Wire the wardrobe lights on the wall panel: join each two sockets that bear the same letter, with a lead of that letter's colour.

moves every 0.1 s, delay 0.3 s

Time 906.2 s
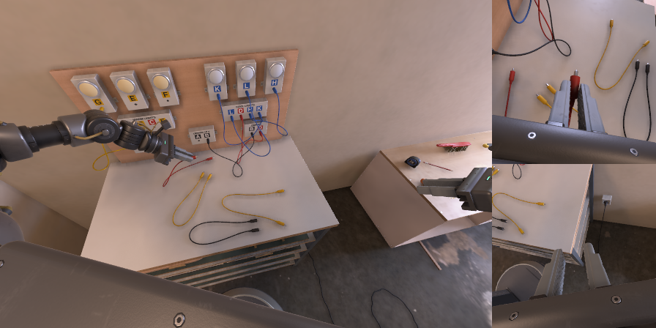C550 R618604319462576553581499559026e661553222 L446628370570569519525501403012e363560306 E512550

L484433490500503496500
L484433490500503496500
L484432490500503496500
L485432491500503496500e495481490
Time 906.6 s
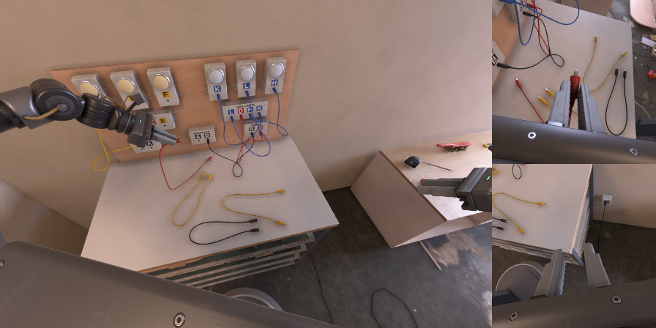C550 R618604319462576553581499559026e661553222 L440605366574565517523501403012e358553299 E512550

L485431491500503496500
L485430492500502496500
L486432491500502496500
L486431491500502496500
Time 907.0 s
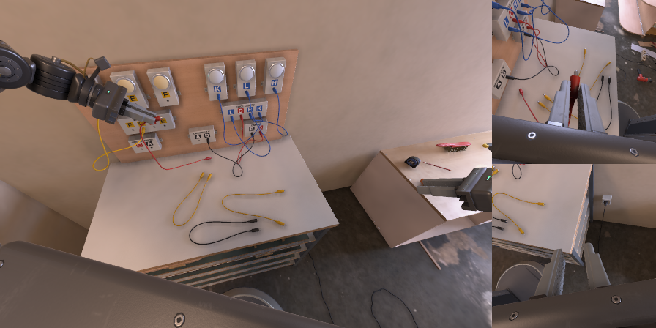C550 R618604319462576553581499559026e661553222 L433579362577562516519500402012e354547293 E512550

L486431491500503496500e507471505
L487432491500503496500e508464503
L487432491500503496500e510456500
L488439492500502497500e511456497
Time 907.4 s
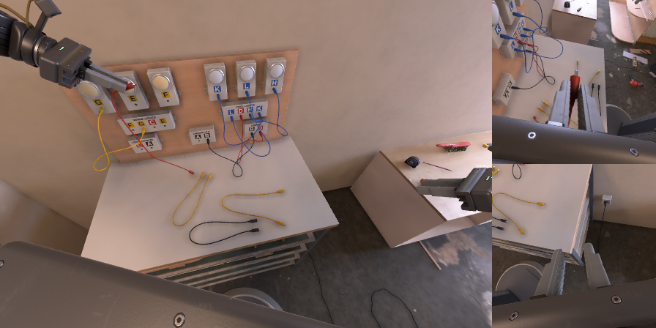C550 R618604319462576553581499559026e661553222 L427553358580558514517500402012e355541293 E512550

L491452494500501498500e510460495
L494469497500501498500e508472496
L497485499e504485497
hold
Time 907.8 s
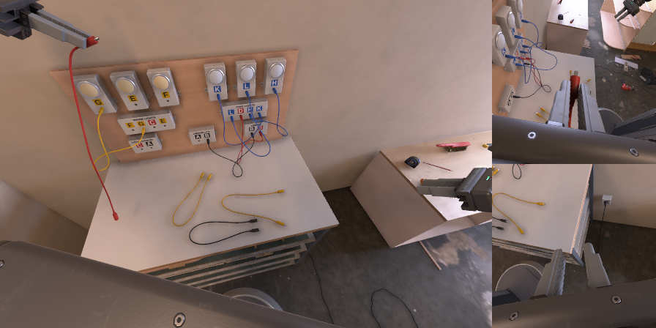C550 R618604319462576553581499559026e661553222 L422529355583554512514500401012e358525293 E512550

hold
hold
hold
hold
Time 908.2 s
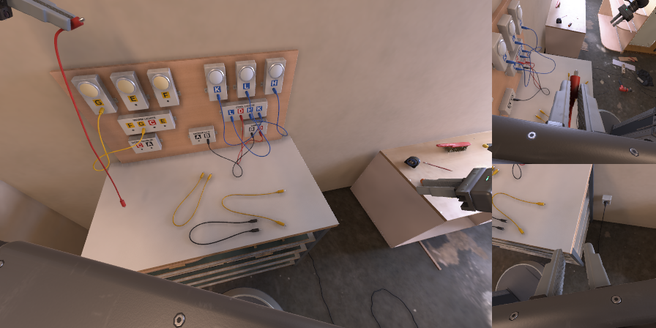C550 R618605319462576553581499559026e661553222 L421523354584553511514500401012e360518291 E512550

hold
hold
hold
L508501492
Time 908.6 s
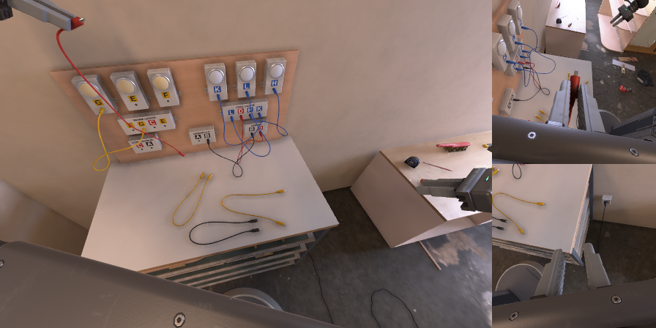C550 R618605319462576553581499559026e661553222 L421523355584553511514500401012e360518291 E512550

L517502482e489515488
L531506467e483525482
L539511458e482531482
L536529461
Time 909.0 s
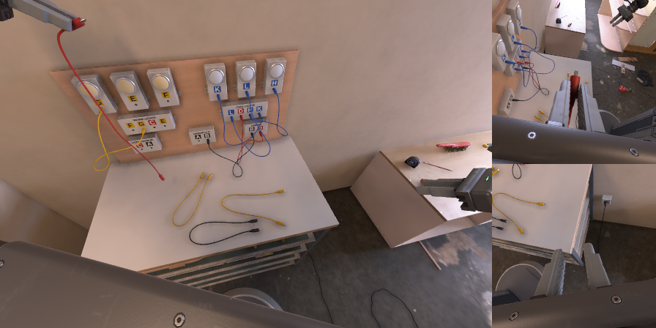C550 R618605319462576553581499559026e661553222 L423524353584553511514500401012e359519291 E512550

L526549473
L511563490
L499570502500499500500
L490572508500496501500
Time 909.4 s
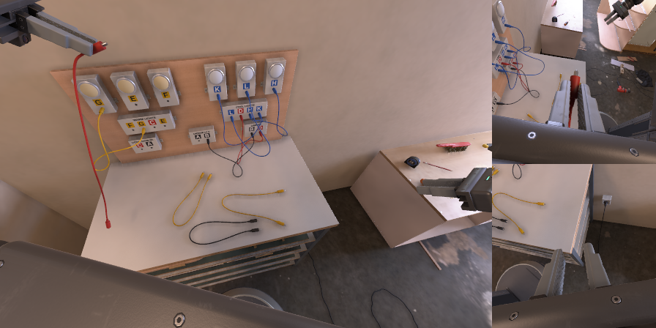C550 R618604319462576553581499559026e660553223 L436531339584553512514500401012e353530285 E512550

L486570508500493502500
L482569508499489503500
L479568507499485504500
L476568507499480505500e494528470
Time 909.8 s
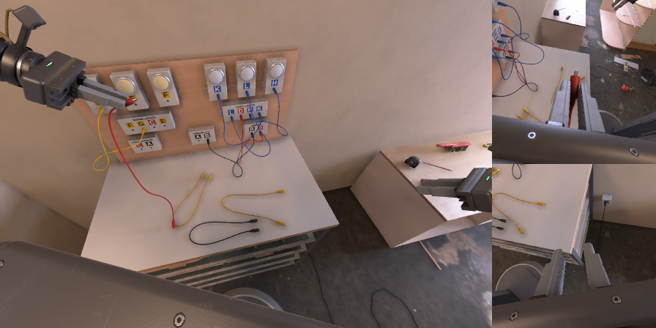C550 R618604319462576553581499559026e661553222 L436558339583553514517500401012e348545278 E512550

L473569507498477506500e496529469
L471567507497476506500e497525469
L469567506497475506500e499521473
L469567505496474505500e500517476
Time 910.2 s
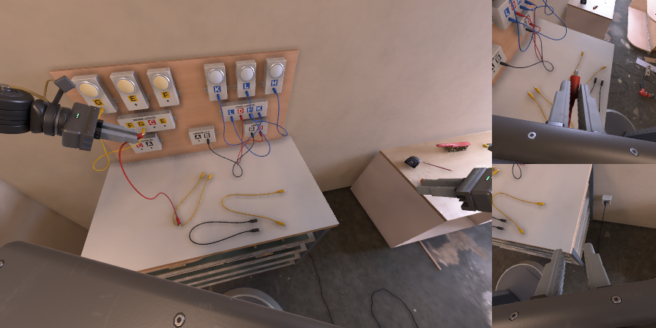C550 R618604319462576553581499559026e661553222 L426588343574559534542500409012e345558265 E512550

L470565505496474505500e499506481
L468568504496474505500e499494492
L467567505495474505500e498482507
L467568504495473504500e500477525
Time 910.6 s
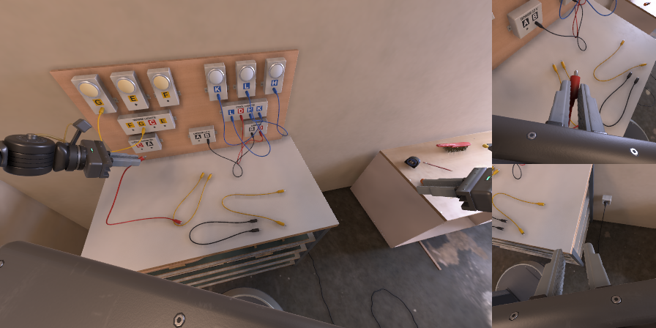C550 R618604319462576553581499559026e661553222 L416611345557564550566500425012e345564257 E512550

L468566505495473503500e503480543
L467565510495473503500e509490556
L469560519495473502500e516503562
L472545538497472501500e519513560
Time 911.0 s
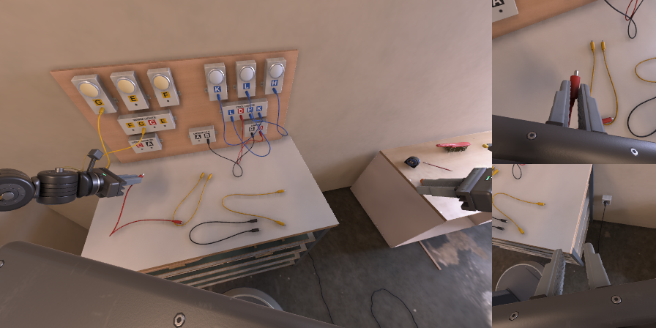C550 R618604319462576553581499559026e661553222 L403638347533571562588500453012e345559259 E512550

L477529556498473500500e522518555
L481516567499474500500
L483509570500476500500
L484500570500480500500
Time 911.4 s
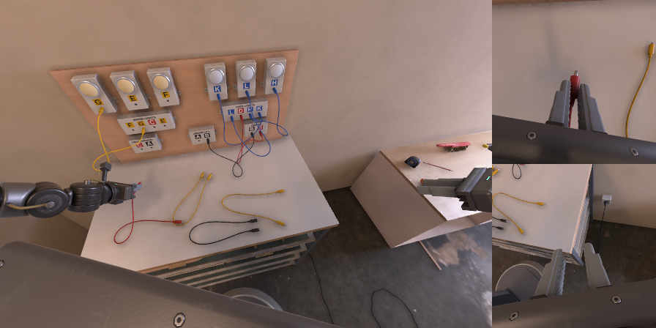C550 R618604319462576553581499559026e661553222 L391658356508575565599500488012e349558281 E512550

L486491566500485500500
L490486550500492500500e520499529
L494487533e514496520
L497491516
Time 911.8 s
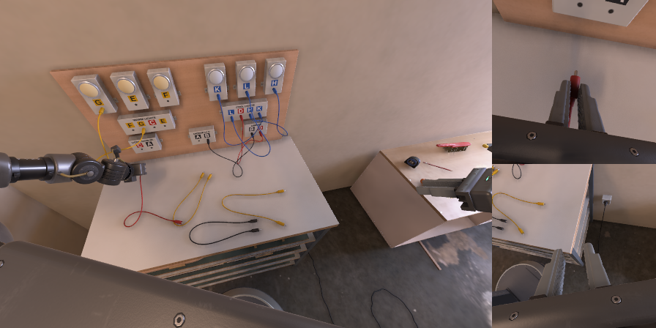C550 R618605319462576553581499559026e661553222 L382661385487576564598500519012e361565303 E512550

hold
hold
hold
hold
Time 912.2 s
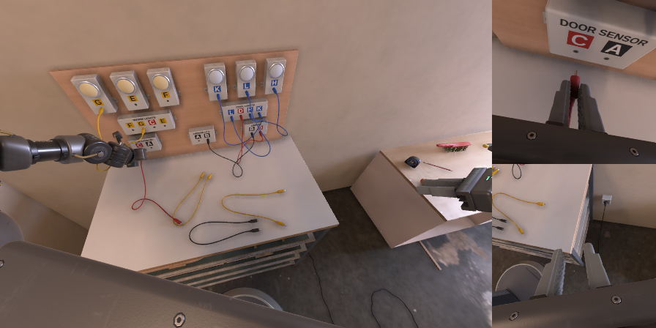C550 R618604319462576553581499559026e661553222 L380658394485576564598501522012e365563308 E512550

hold
hold
L499500501
L497500503499500499500
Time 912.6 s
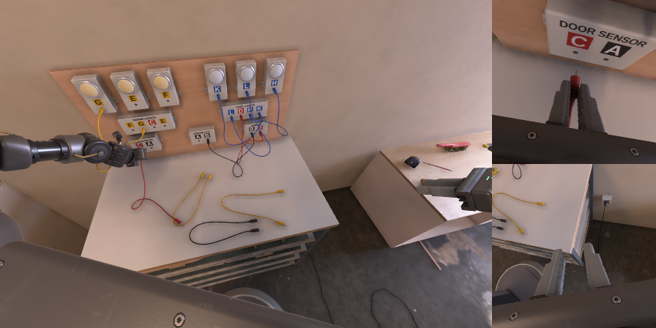C550 R618604319462576553581499559026e661553222 L381658394485576564598500522012e365563308 E512550

L496499505
L496499505
L497499505499500500500
L497499505
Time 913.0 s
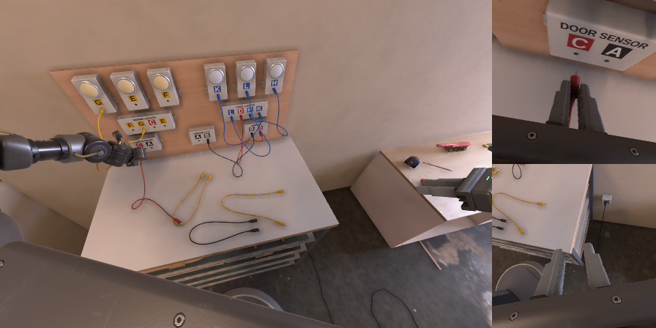C550 R618604319462576553581499559026e661553222 L380658395486576563598500522012e365563309 E512550

L498499505
L497500505
L498500506499500500500
L498500506
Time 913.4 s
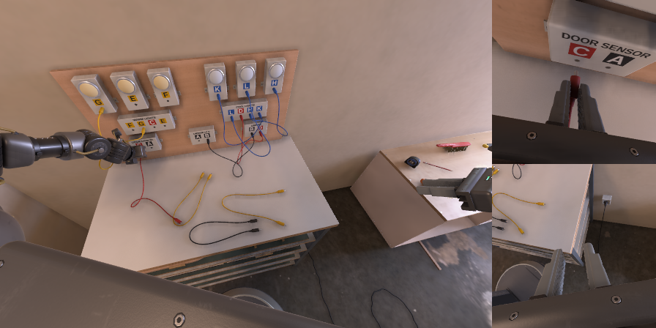C550 R618604319462576553581499559026e661553222 L379657397486577563598500522012e366563309 E512550

L499499506
L499500506
L499500506
L499500506
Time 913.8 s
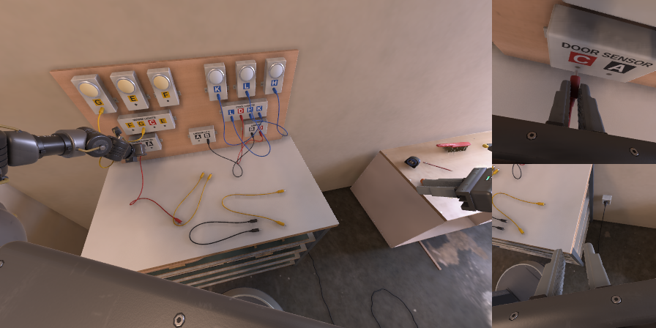C550 R618604319462576553581499559026e661553222 L378658399486577562598500522012e367564311 E512550

L498499507
L498500509
L498501509
L498501510
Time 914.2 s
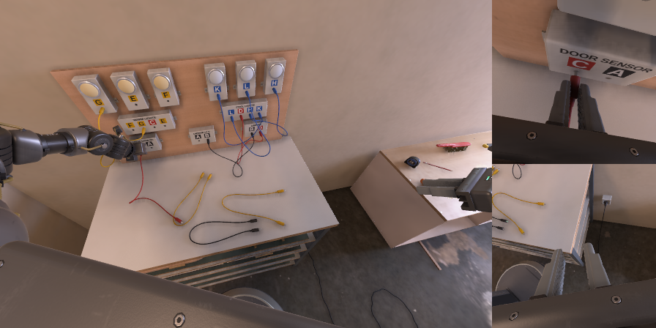C550 R618604319462576553581499559026e661553223 L378658401486578561598500522012e368564313 E512550

L497501512
L497501512
L497500513
L497500515
